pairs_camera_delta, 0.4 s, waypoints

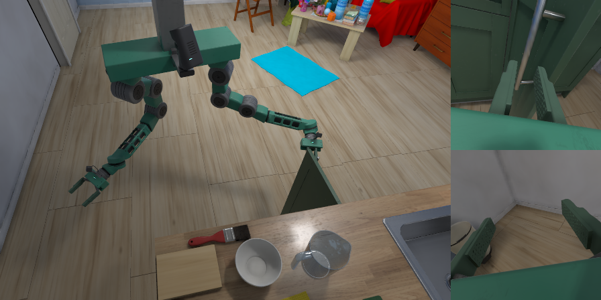R -711 229 1293, -61 70 -37, -78 -49 38, 104. L 464 65 1421, -11 83 -55, -99 -10 4, 26. Base. Camera 1333, 3 -65 -76

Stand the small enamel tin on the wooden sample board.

R: position x=+0 y=+0 z=+0 | L: position x=+1 y=-3 z=+3 rotation rx=+0.0 ry=+0.1 rz=+0.0 | base forward=+0 left=+0 turn_left=+0.0
